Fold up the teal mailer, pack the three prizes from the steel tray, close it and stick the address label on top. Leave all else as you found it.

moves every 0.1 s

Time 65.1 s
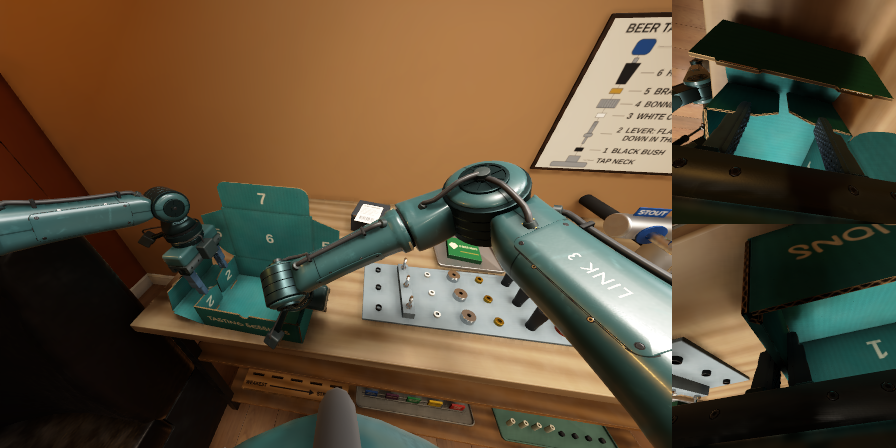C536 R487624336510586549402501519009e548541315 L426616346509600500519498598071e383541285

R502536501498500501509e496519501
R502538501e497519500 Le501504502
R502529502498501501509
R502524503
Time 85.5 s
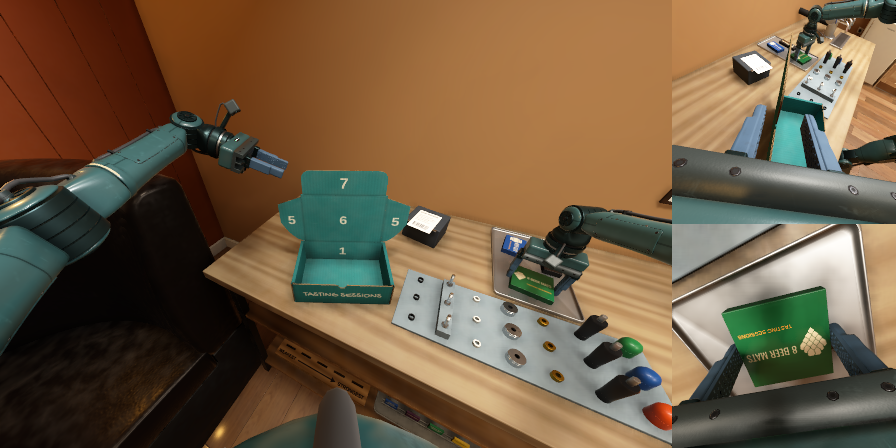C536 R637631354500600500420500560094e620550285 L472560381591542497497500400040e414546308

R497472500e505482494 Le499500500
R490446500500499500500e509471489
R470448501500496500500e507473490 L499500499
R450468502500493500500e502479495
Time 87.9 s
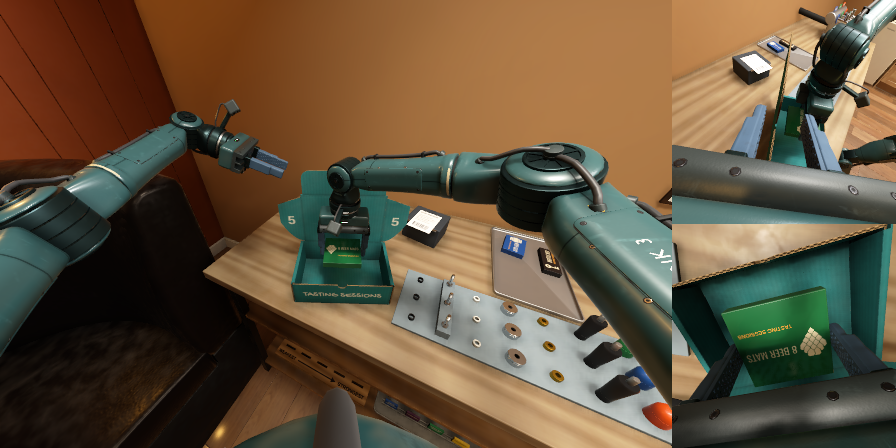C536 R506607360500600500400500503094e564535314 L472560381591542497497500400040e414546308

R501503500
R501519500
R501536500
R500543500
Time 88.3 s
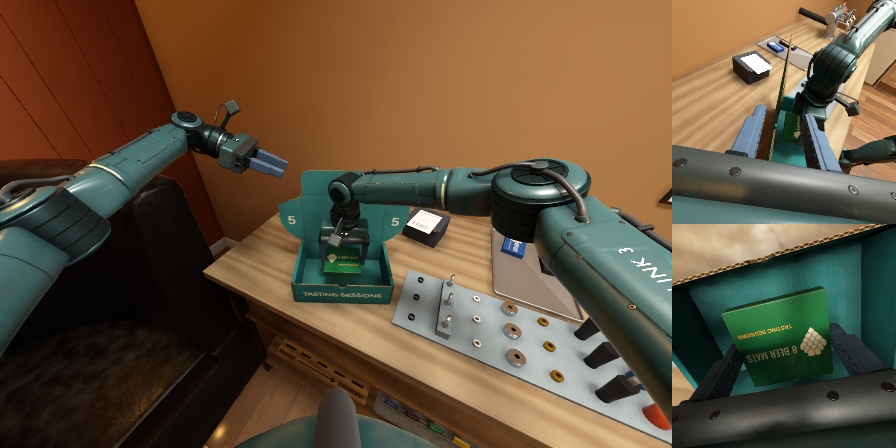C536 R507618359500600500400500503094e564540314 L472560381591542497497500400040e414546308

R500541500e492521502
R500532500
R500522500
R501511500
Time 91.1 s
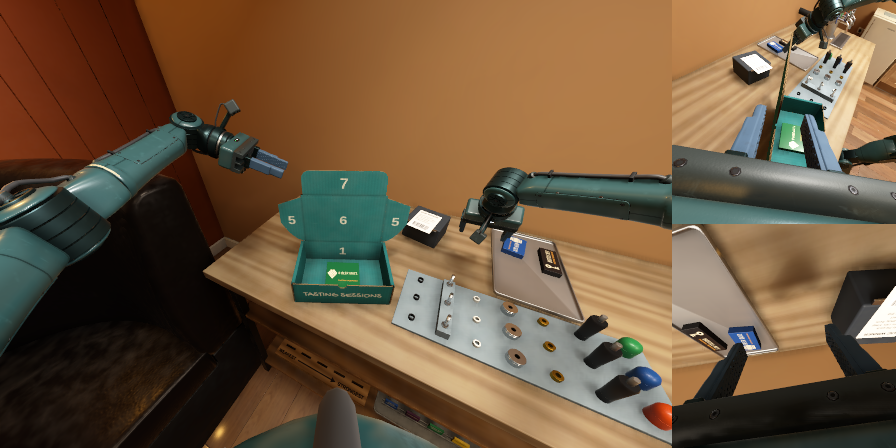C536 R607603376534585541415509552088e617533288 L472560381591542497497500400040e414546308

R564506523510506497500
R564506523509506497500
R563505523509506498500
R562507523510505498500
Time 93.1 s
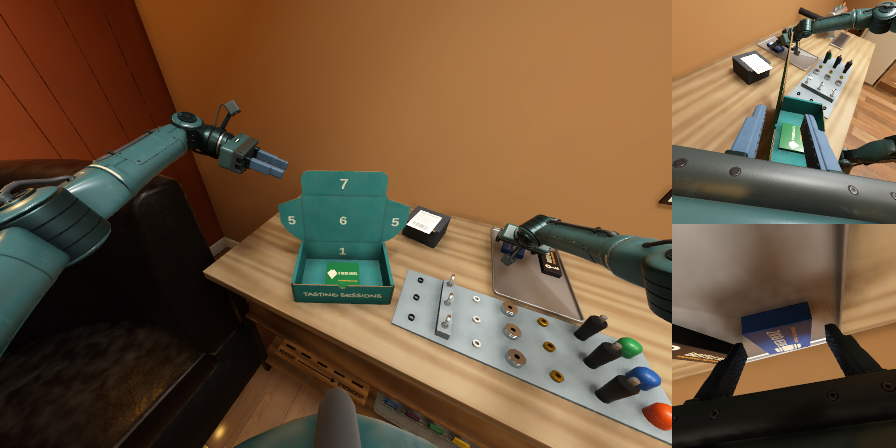C536 R648628392543572555422500562088e610558295 L472561381591542497497500400040e414547308

hold
R500500500500500500467
hold
hold
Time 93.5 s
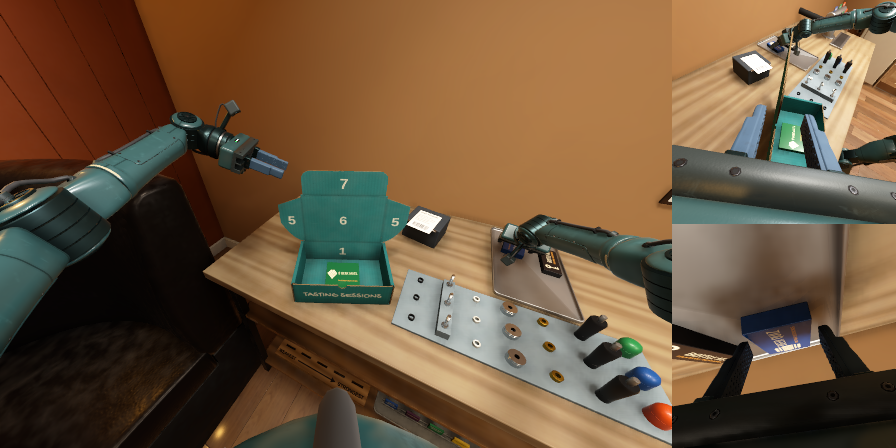C536 R648628392543572555422500562070e610558295 L472561381591542497497500400040e414547308

hold
hold
hold
hold
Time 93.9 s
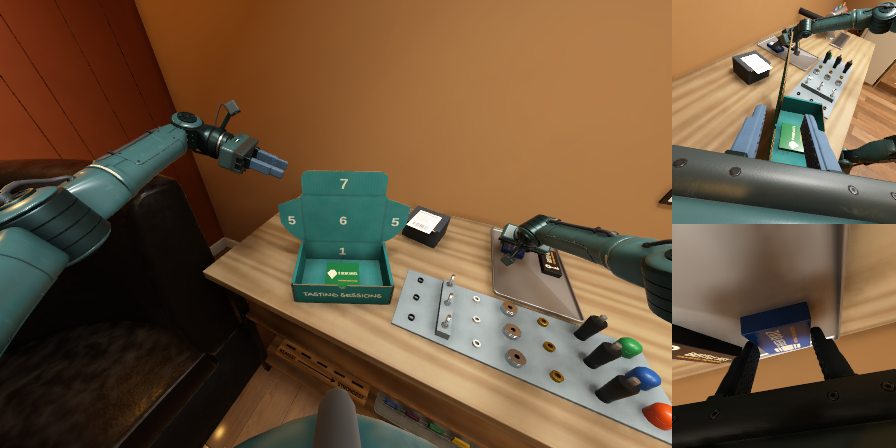C536 R648628392543572555422500562057e610558295 L472561381591542497497500400040e414547308

R500500500500500500496
hold
hold
hold
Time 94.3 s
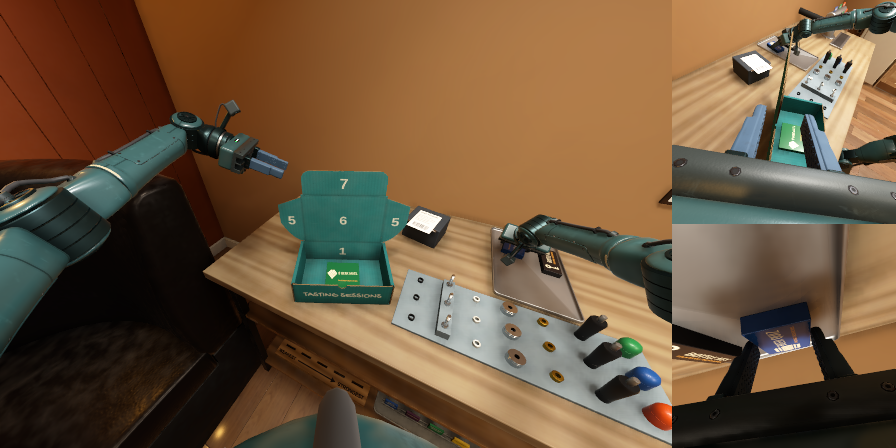C536 R648628392543572555422500562057e610558295 L472561381591542497497500400040e414546308

hold
R497474499499500500500
R491451496497499501500
R474452488492496503500
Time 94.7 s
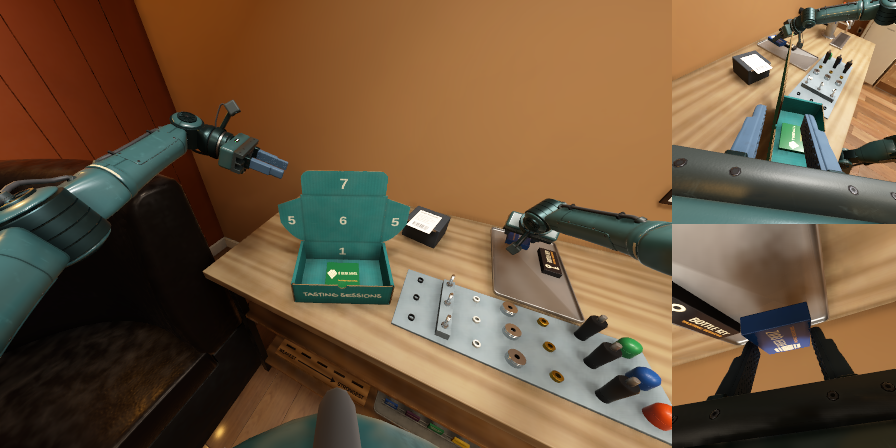C536 R645615391542574553421501561057e614551292 L472561381591542497497500400040e414547308

R456470481486493505500e512471487
R446483478483491506500e505476495
R443489476482490507500
R442491475482490507500
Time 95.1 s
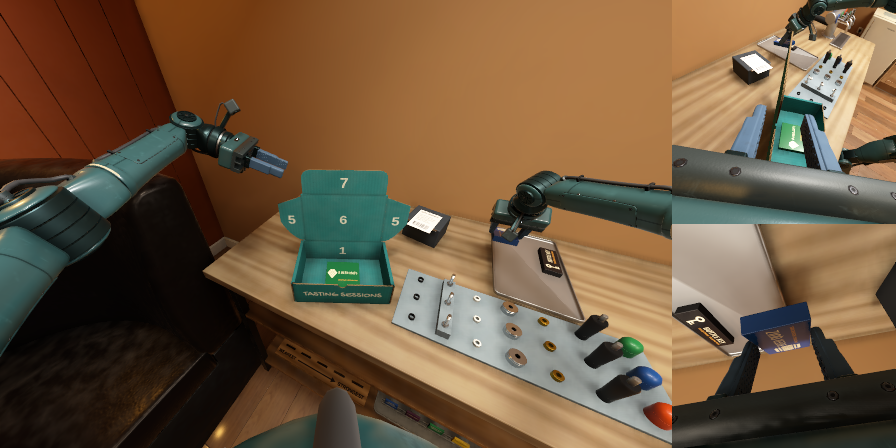C536 R622607380528589537413508549057e618540288 L472560381591542497497500400040e414546308

R442492475482490508500
R441492475483489508500e493489507
R441492476484489509500
R440493478487489509500
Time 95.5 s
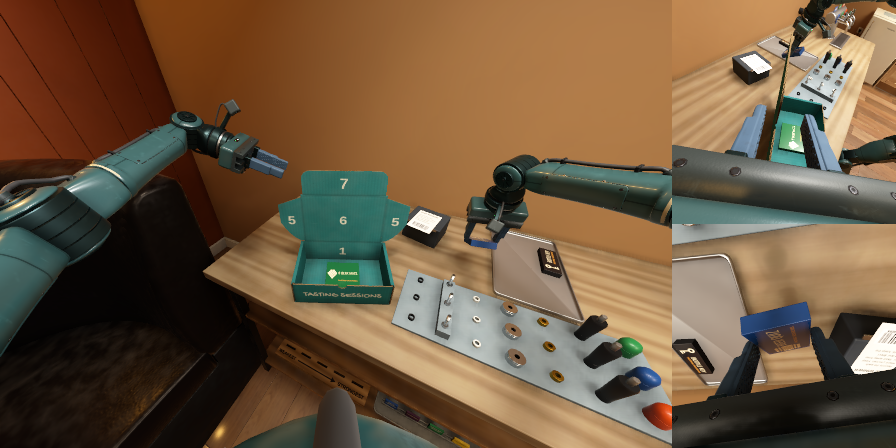C536 R598604370513598517406507532057e616536290 L472561381591542497497500400040e414546308

R439494480491490508500
R438495483496491506500e491494508
R438496486500491505500e490492508
R437497490505492504500
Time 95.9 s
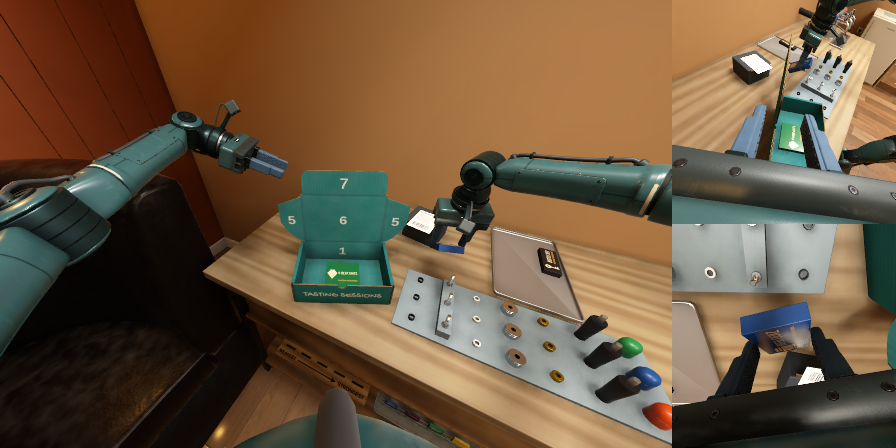C536 R571602362503599515402500519057e612534293 L472561381591542497497500400040e414546308

R437498494510494502500
R437500497514495500500
R437501499517496499500e478495516
R438501500518496499500e471493519
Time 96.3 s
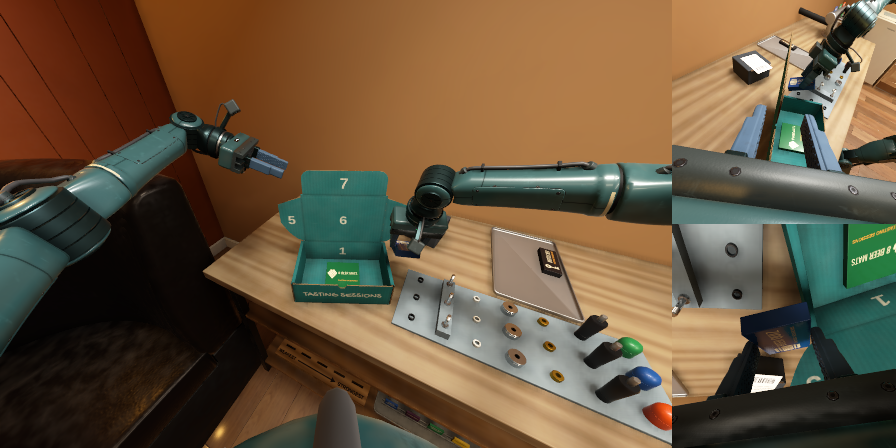C536 R543602361502593537401498511057e604532299 L472560381591542497497500400040e414546308

R437500500519496498500e465495521
R437500500519497498500e456499523
R438503500518497498500e452504522
R444510500516497497500e450511520
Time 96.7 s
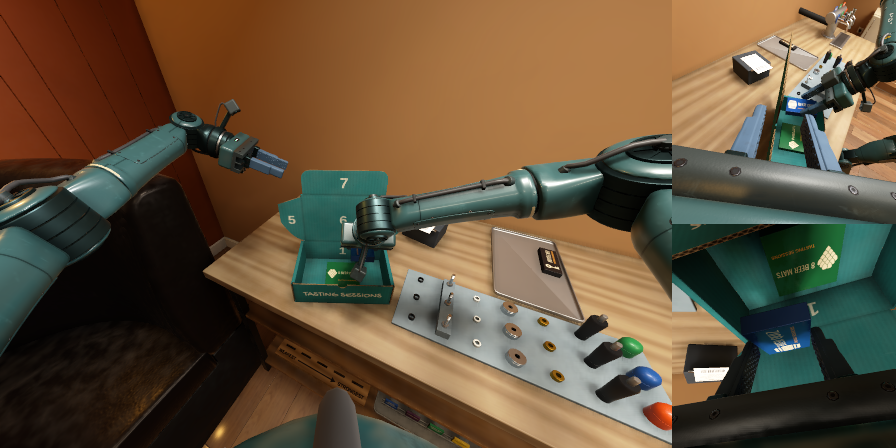C536 R516603361502579561400499505057e586531308 L472560381591542497497500400040e414546308

R454516501514498498500e456514515
R473512500509498499500
R492504500
hold
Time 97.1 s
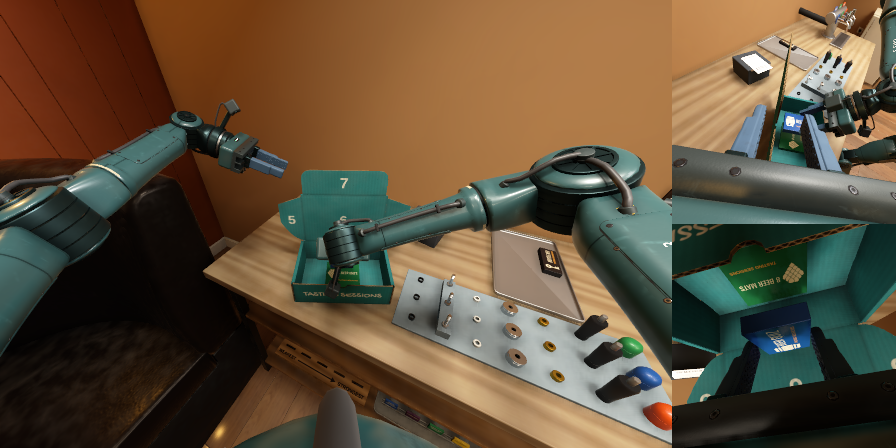C536 R506607361502572570400500503057e573536312 L472560381591542497497500400040e414546308

R501499500
hold
hold
R501521500
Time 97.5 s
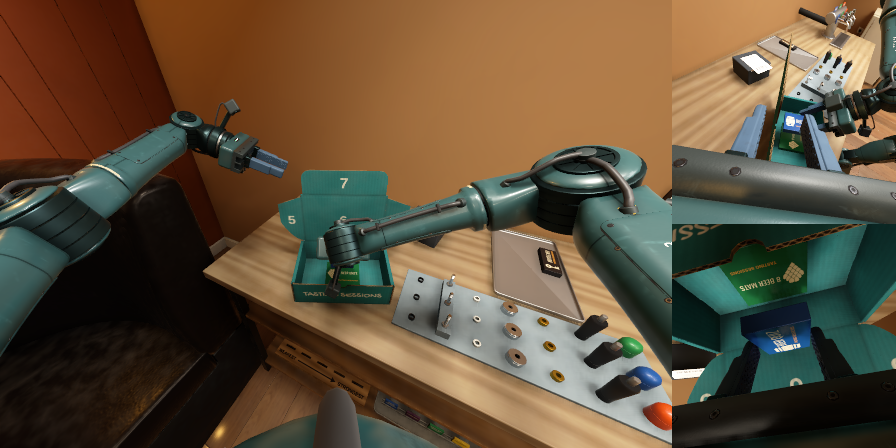C536 R506608362502572570400500503057e573536313 L472560381591542497497500400040e414546308

R501542500
R500543500e492525503
R500528500
R500514499
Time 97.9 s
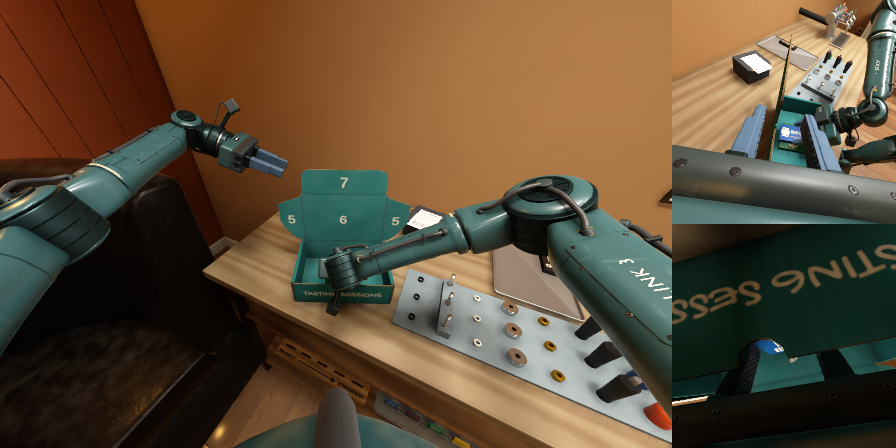C536 R506623361502572569400500503057e570545314 L472560381591542497497500400040e414546308

R500504500500500500519
R500501500
hold
hold
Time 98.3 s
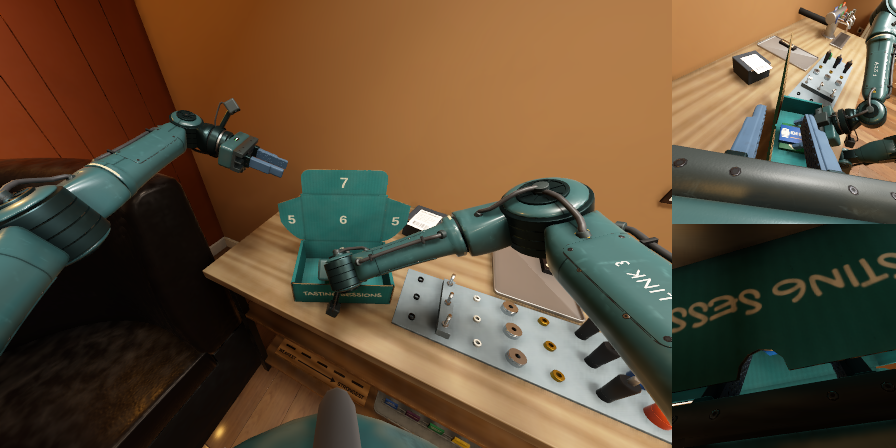C536 R506624361502572570400500503076e570546314 L472560381591542497497500400040e414546308

hold
hold
R500472500
R503447500500501500496e513464496
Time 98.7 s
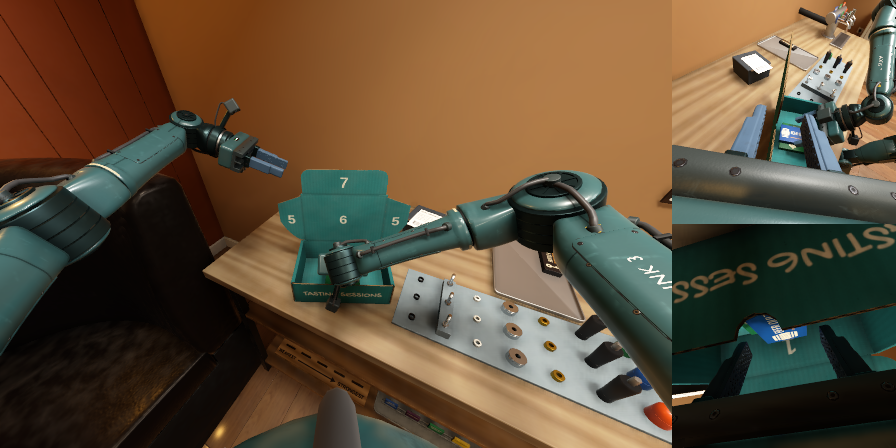C536 R506616361502572570400500503076e571544313 L472560381591542497497500400040e414546308

R518446501500502501500e524462492
R535460503499503501500
R551480505498504500500
R560495505498505500500e547493481
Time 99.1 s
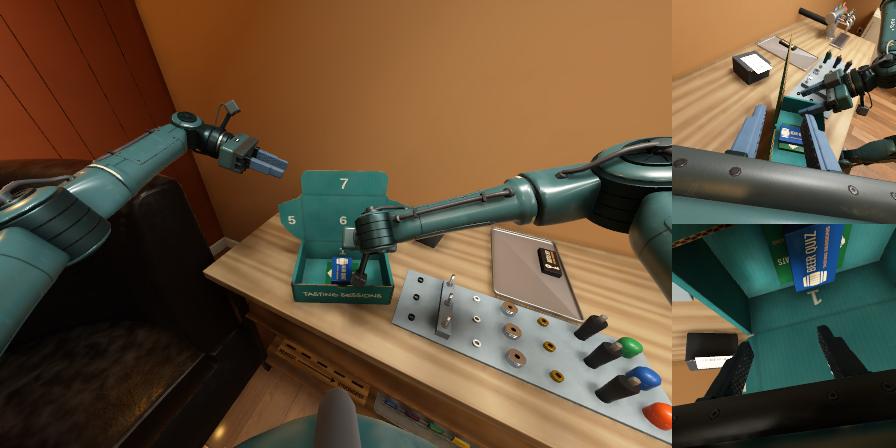C536 R524602363505573568400499508072e586532309 L472561381591542497497500400040e414546308

R563502504498506501500e546497478
R563502504498506501500e545499475
R564502505498506500500e542501473
R564502505498506500500e539502471
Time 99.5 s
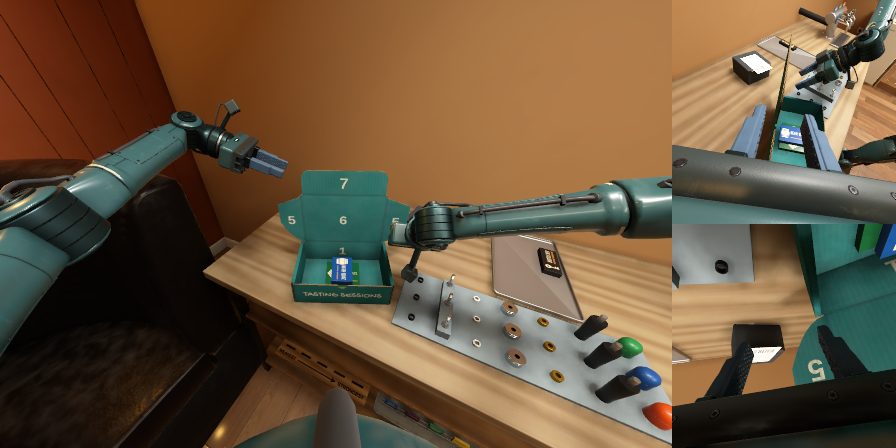C536 R552603365510575565401499517072e605532298 L472560381591542497497500400040e414546308

R564502504498506500500e535503470
R564502505499506500500
R564502505499506500500e531513468
R564502505499506500500e526514470
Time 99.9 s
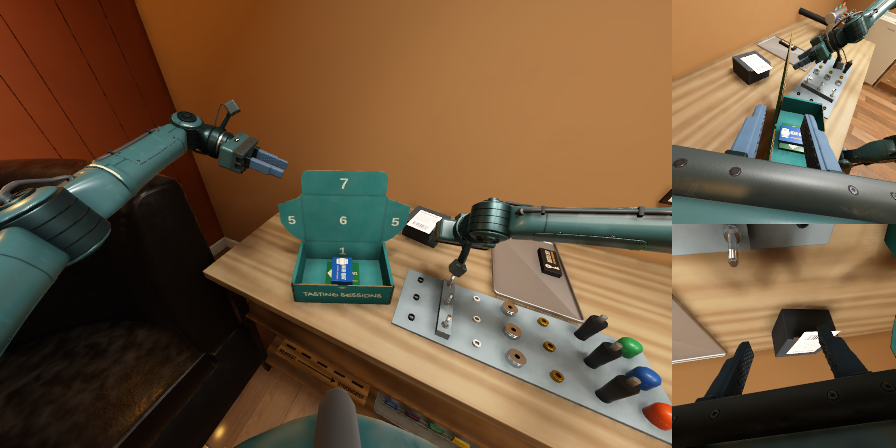C536 R580604367515577562403499526072e620535284 L472560381591542497497500400040e414546308

R564503504499506500500e520508473
R564502505499506500500e516506476
R564502505499506500500e513503478
R564502504499506500500e510508483
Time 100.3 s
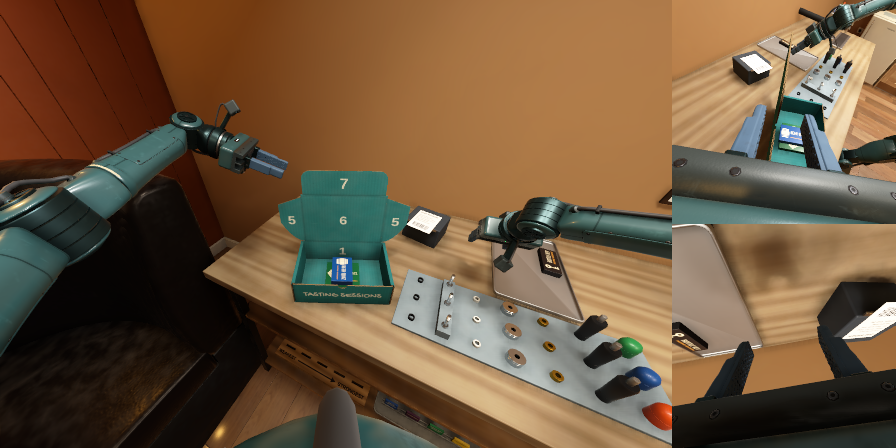C536 R608605369520578559406499534072e628538273 L472561381591542497497500400040e414546308

R564501505499506500500e509512484
R565502504499506500500e506509489
R565502504499506500500e502502496
R563501505499506499500
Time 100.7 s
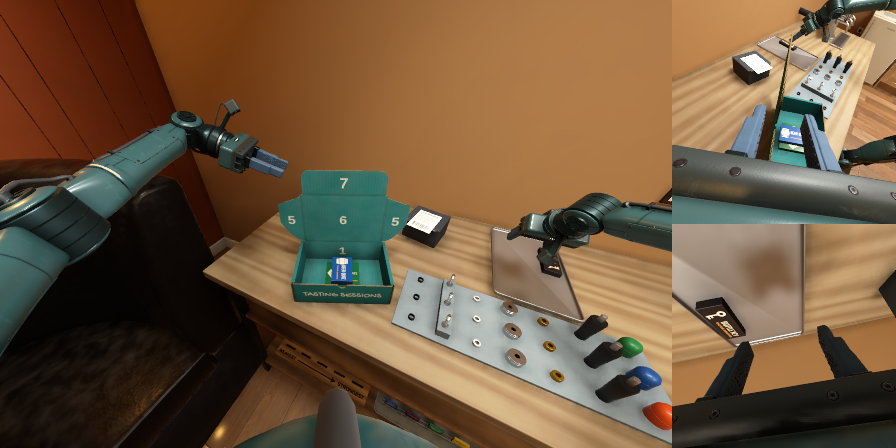C536 R636606371525580555409499542072e630541269 L472560381591542497497500400040e414546308

R564501505500506499500
R563504504500506499500
R556514503499505499500
R544522503499504499500
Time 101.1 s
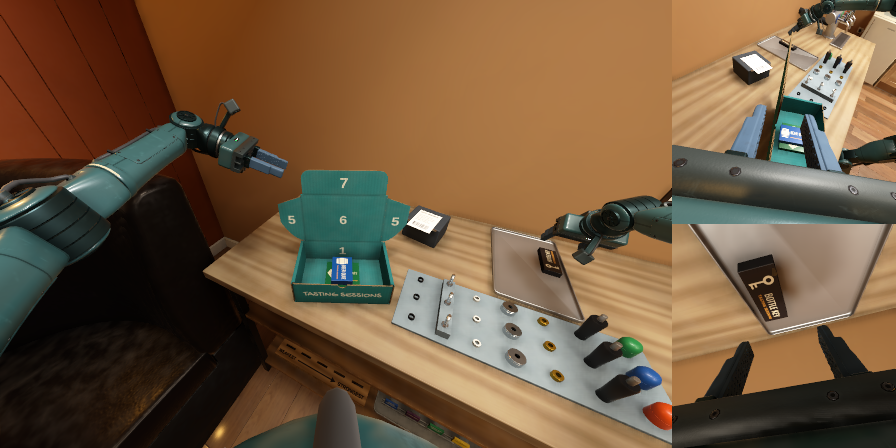C536 R662610373529580552413500549072e628544273 L472560381591542497497500400040e414546308

R525516502
R508506501
hold
hold
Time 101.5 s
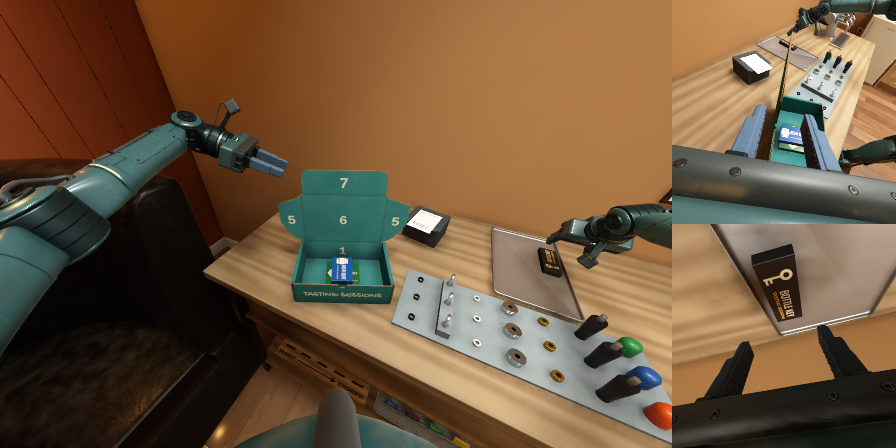C536 R666613374530580552413500550072e627547276 L472560381591542497497500400040e414546308

hold
hold
R499518505
R498535509500499500500
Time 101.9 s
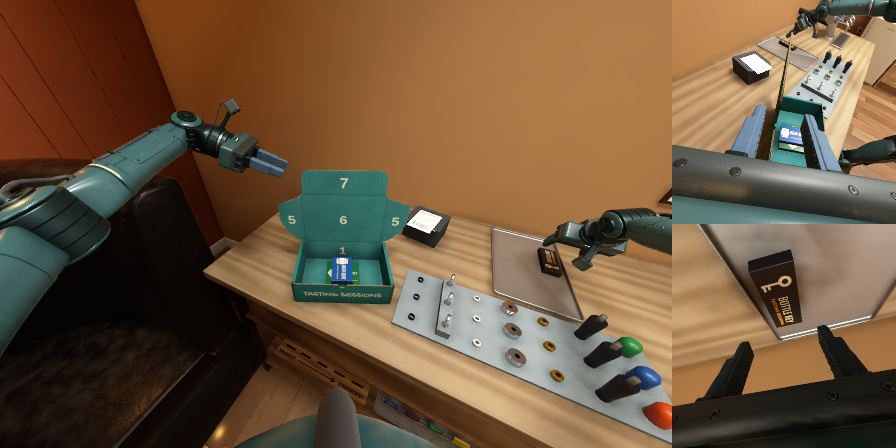C536 R665618375530580552413500550072e626549278 L472560381591542497497500400040e414546308

R499539507
R500532502
R500518500
R500506500
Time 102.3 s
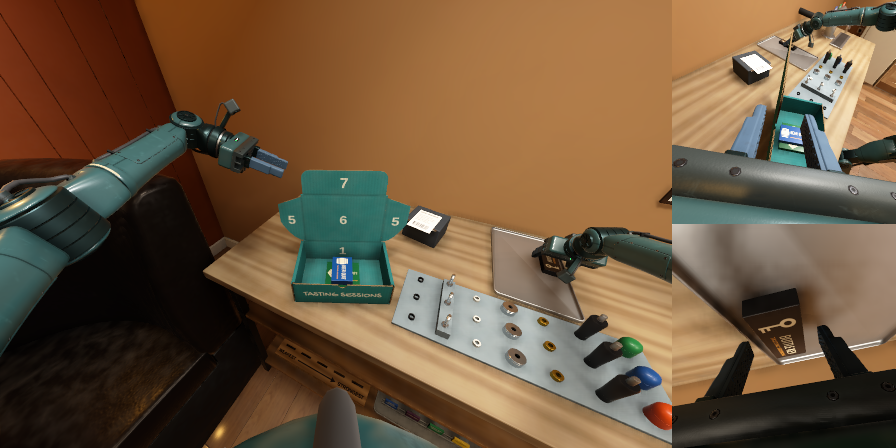C536 R665629376530580552413500549072e621557283 L472560381591542497497500400040e414546308

hold
hold
R500503500500500500467
hold
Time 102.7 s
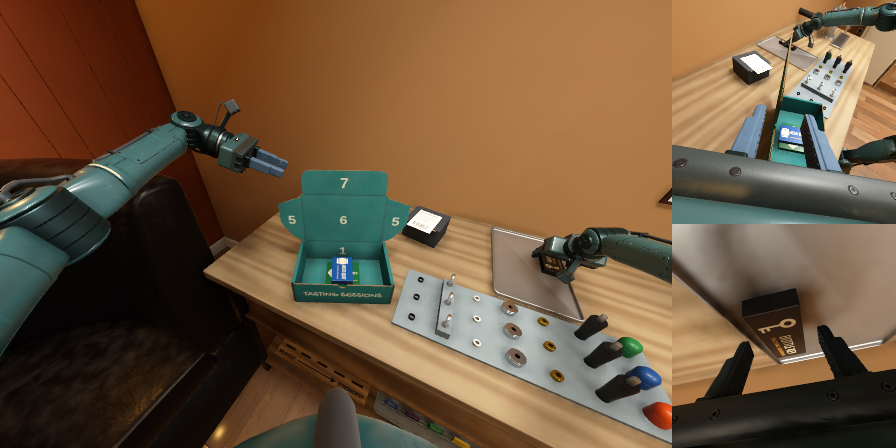C536 R665629376531579552413501550072e621557283 L472560381591542497497500400040e414546308

hold
hold
hold
hold
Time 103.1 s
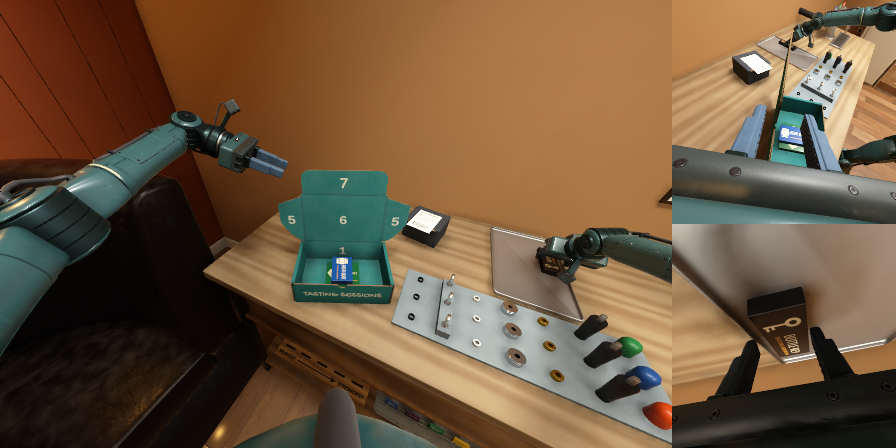C536 R666629376531579552413501550053e621557283 L472560381591542497497500400040e414546308

hold
hold
R498503500500499501496
hold
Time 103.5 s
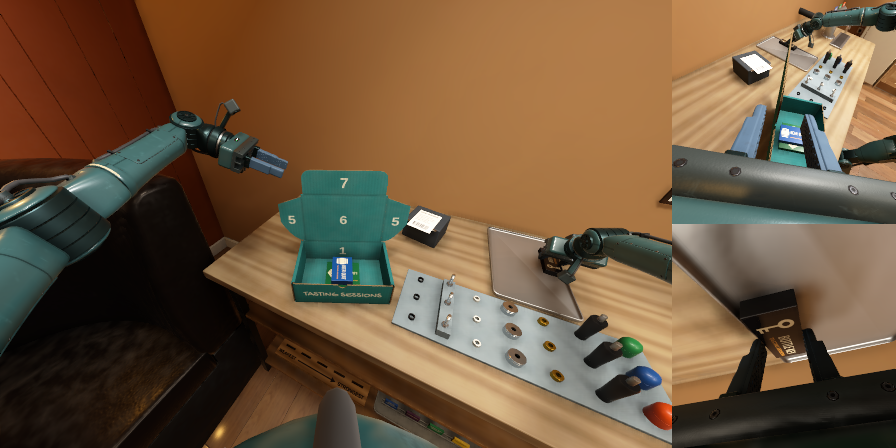C536 R666629376530579553413501549041e621557283 L472560381591542497497500400040e414546308

hold
hold
R495475500e508479493
R488450498499499502500e515462482
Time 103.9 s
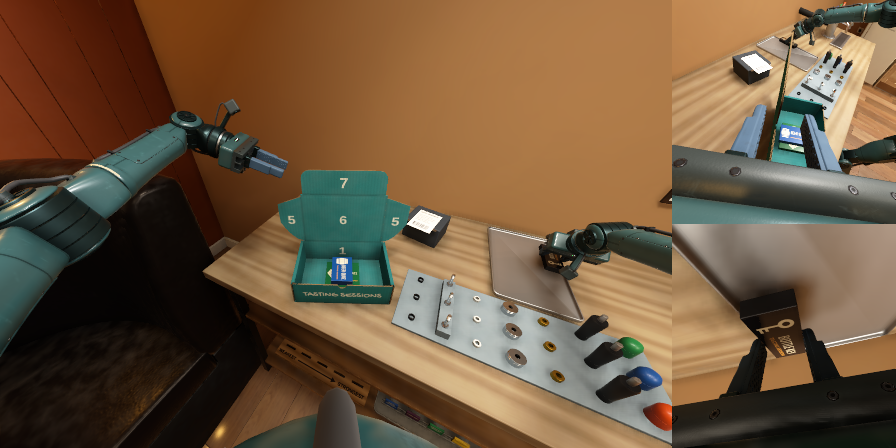C536 R664622376530580553413500549041e622554281 L472561381591542497497500400040e414546308

R472452493499498502500e518465475 Le499499500
R453470490500497501500
R441483488500496500500
R435490486499495500500
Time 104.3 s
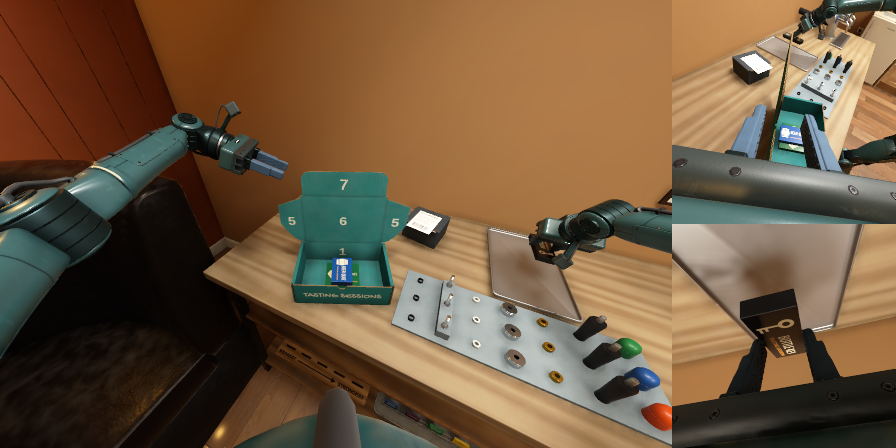C536 R644610371527580554410500544041e629543271 L472561381591542497497500400040e414547308

R432492485499495501500
R432493486499495501500e501493496
R432494486499495501500e499491500
R432493486500495501500
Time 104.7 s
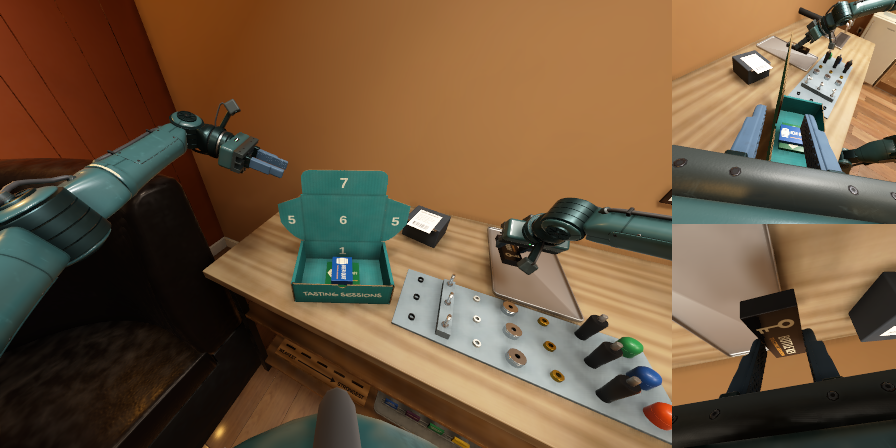C536 R615606365523581555407500538041e631540268 L472560381591542497497500400040e414546308

R433493485500496501500
R433494486499496500500
R433494487499495500500e487491523
R433495488499494501500e483490527
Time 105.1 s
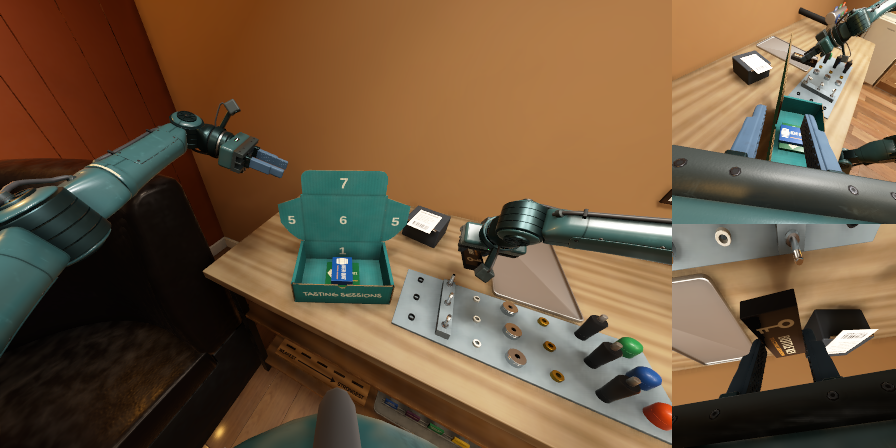C536 R585604359519581556405500532041e627537275 L472560381591542497497500400040e414546308

R433495490500494501500e477490532
R433496493500494500500
R432497497500494500500
R432499499500493500500e462496538
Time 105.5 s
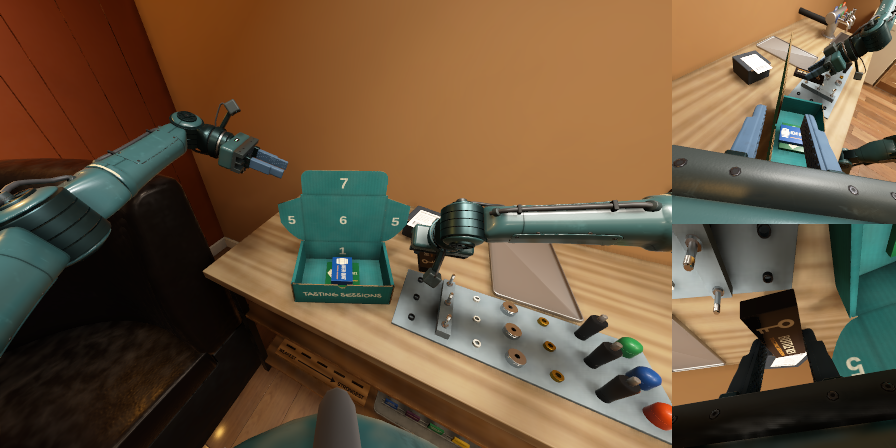C536 R556602356514581557403500523041e615534290 L472560381591542497497500400040e414546308

R433500503500492500500e457495536
R433501506500492500500e452498534
R433501507500492500500e451501530
R433501507501492501500e451503525
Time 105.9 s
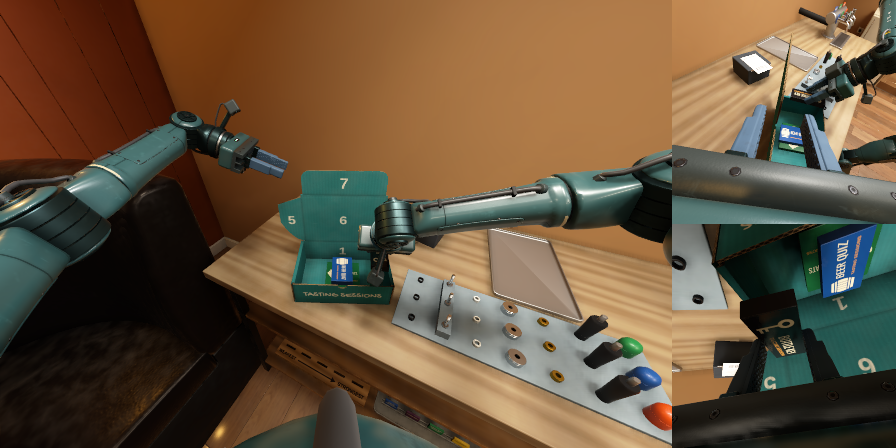C536 R526603358507581559401500511041e594533305 L472561381591542497497500400040e414547308

R438508506501493501500e450508521
R446516506501494500500e455512516
R465514504501495500500
R487505502
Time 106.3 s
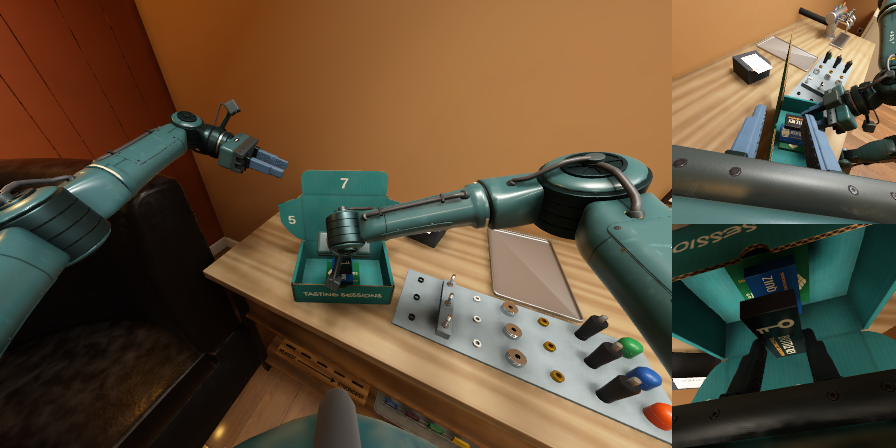C536 R506607360502580560400500503041e575537312 L472561381591542497497500400040e414546308

hold
hold
R501500500
hold
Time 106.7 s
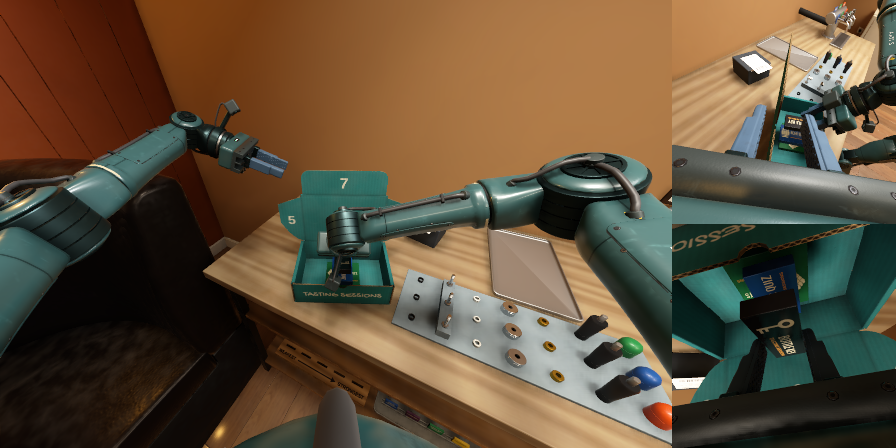C536 R506607360502580560400500503041e575537312 L472560381591542497497500400040e414546308

R501507500
R501523500
R500533500
R500529500
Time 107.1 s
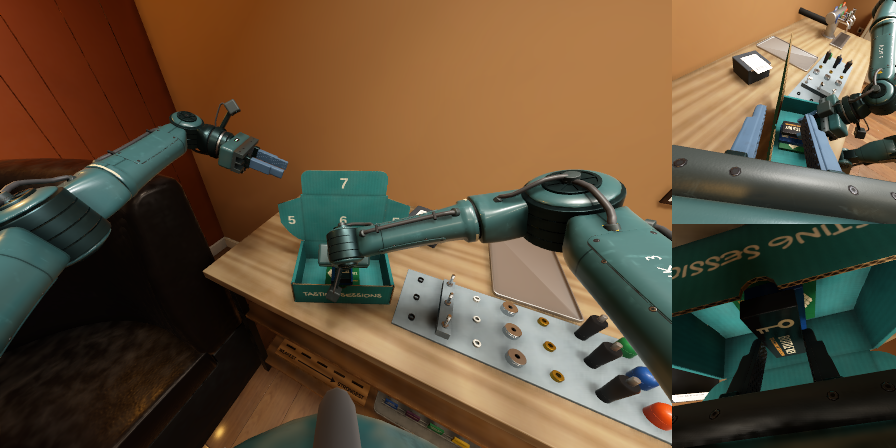C536 R507617360502580560400500503041e574543313 L472560381591542497497500400040e414546308

R500517500e496508501
R500508500
R500501500500500500519
hold
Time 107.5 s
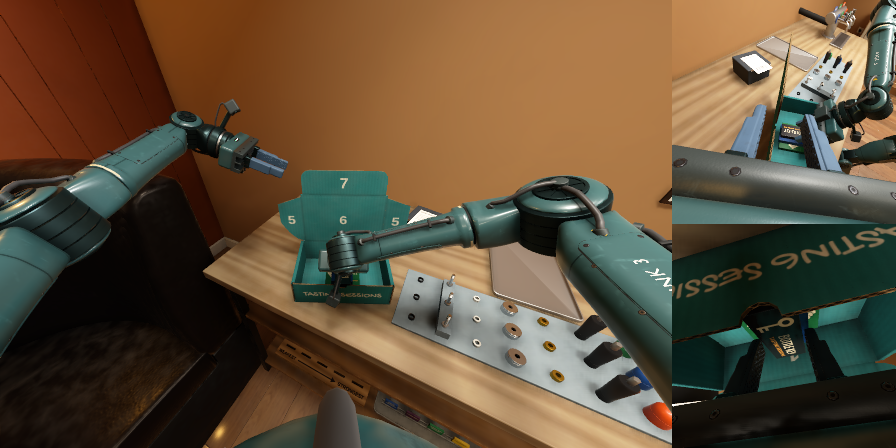C536 R507620360502580560400500503050e573545313 L472560381591542497497500400040e414546308

hold
hold
hold
hold
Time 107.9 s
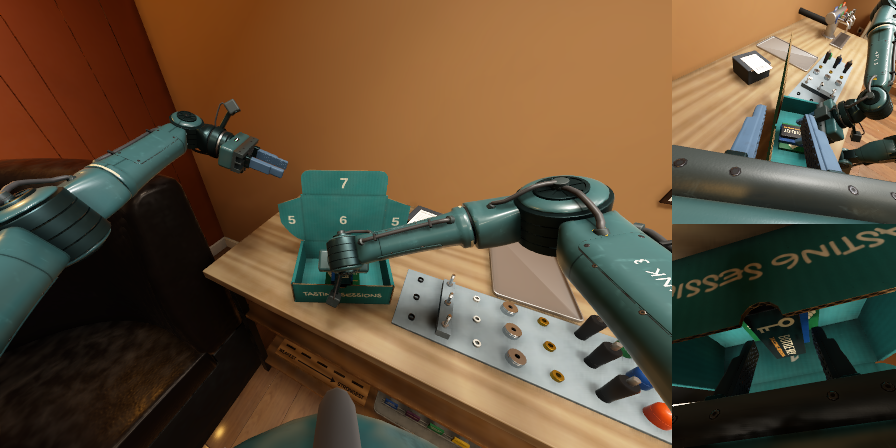C536 R507620360502580560400500503060e573545313 L472560381591542497497500400040e414546308

R500474498 L509504500
R503450496500498500480e514468495 L517508500
R518450494497492499500 L521509499
R534462492494484498500 L521510499
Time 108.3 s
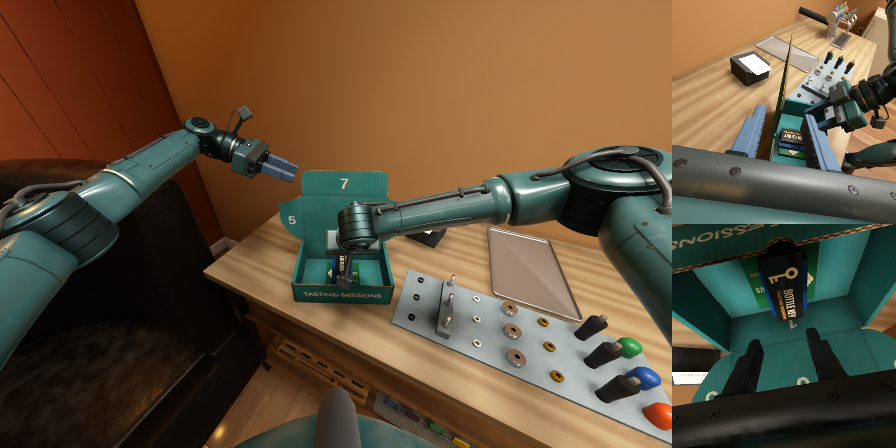C536 R512603358498582558400501495044e580535311 L479564381591542497497500400040e416548309

R547475491493478499500 L521510499
R554483490493474499500 L519509499500500501460
R556488490494473500500 L512505500
R555489491495473501500e554503455 L504502500500500500500
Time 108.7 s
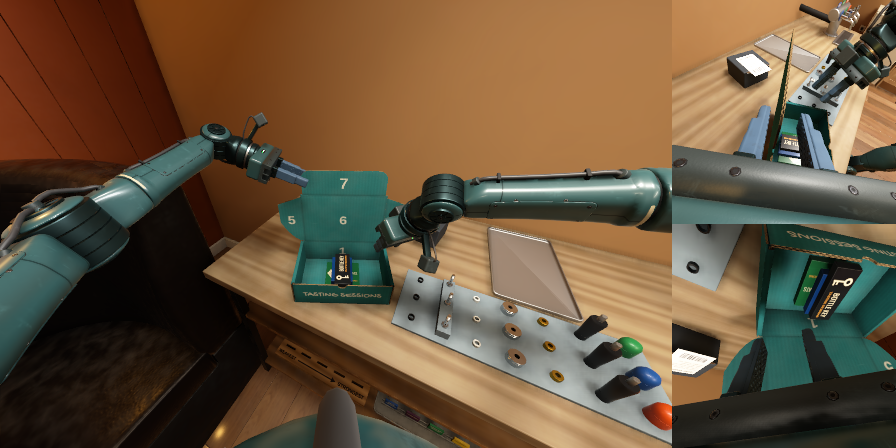C536 R535596354478587544410499457040e608531295 L485567380590543497497500400027e417550309

R550489494497473502500e543507458
R544489498499473503500e532512465
R538489503501472505500e523520474
R531490507503471508500e515526483
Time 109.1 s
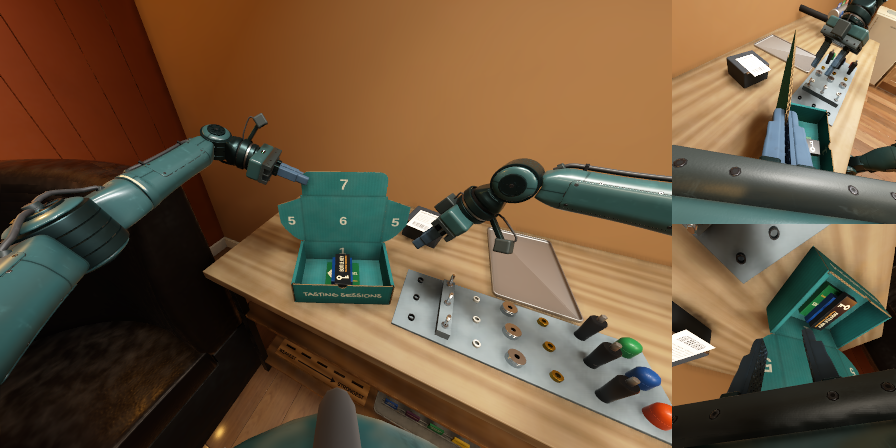C536 R553591354456585529435492424040e624537280 L485567380590542497497500400002e417551309

R527490511505470511500e507532494
R523489515507469513500e500527504
R520489518510469515500
R514487522512472517500
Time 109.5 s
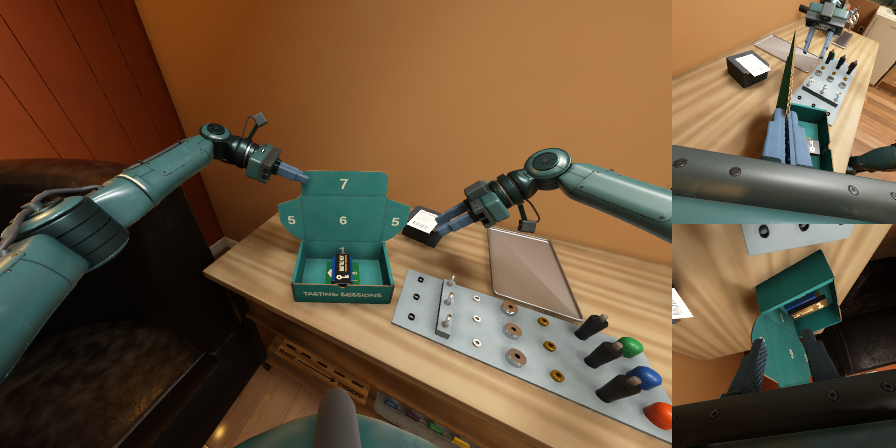C536 R563585361429570511477492403040e624548281 L485566380590542497497500400002e417550309

R508487527512476517500
R491488536509485511500
R477490542504494504500
R480493529
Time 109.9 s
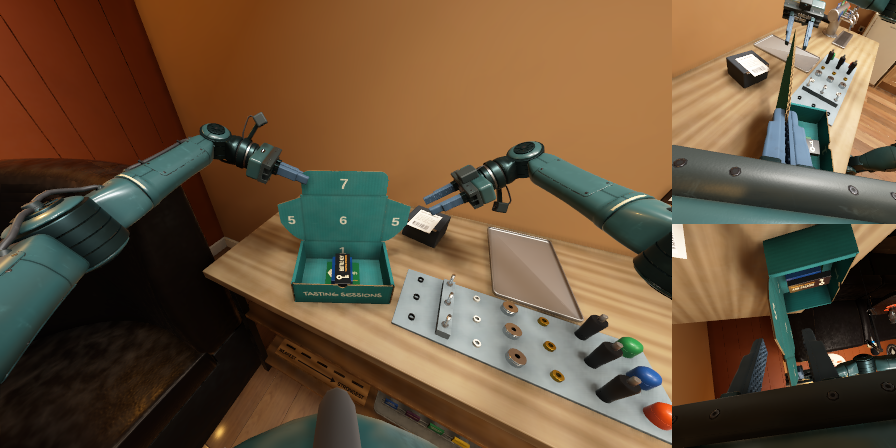C536 R558580375418557501498499400040e608551297 L486566380590542497497500400002e418550309

hold
hold
hold
hold
